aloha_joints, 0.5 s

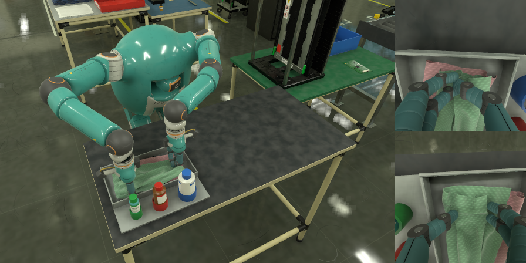R joints 127 79 -99 80 111 -88 -150, 565 -358 32, -14 1 -99, -99 9 14, 47, tips 0 -12 145, 12 52 147, -12 52 147. L joints 131 4 -77 37 -84 92 55, 551 -172 33, -1 -2 -100, 100 -10 -1, 0, tips 0 -3 143, 12 -10 144, -12 -1 146. Torso joints 322. Base. Camera 1188 -483 798, -64 40 -66, 52 85 1
[2.290, 0.078, -1.338, 0.646, -1.461, 1.599, 0.963, 0.00, 0.000, -0.003, 0.143, 0.012, -0.010, 0.144, -0.012, -0.001, 0.146, 2.211, 1.377, -1.719, 1.389, 1.934, -1.537, -2.619, 0.37, 0.000, -0.012, 0.145, 0.012, 0.052, 0.147, -0.012, 0.052, 0.147, 0.322, 0.000, 0.000, 0.000]

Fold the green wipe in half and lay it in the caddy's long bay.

[2.282, 0.107, -1.330, 0.706, -1.454, 1.593, 0.994, 0.00, 0.000, -0.013, 0.137, 0.012, -0.006, 0.143, -0.012, 0.010, 0.141, 2.210, 1.409, -1.713, 1.450, 1.937, -1.549, -2.590, 0.38, 0.000, -0.012, 0.145, 0.012, 0.052, 0.147, -0.012, 0.052, 0.147, 0.322, 0.000, 0.000, 0.001]
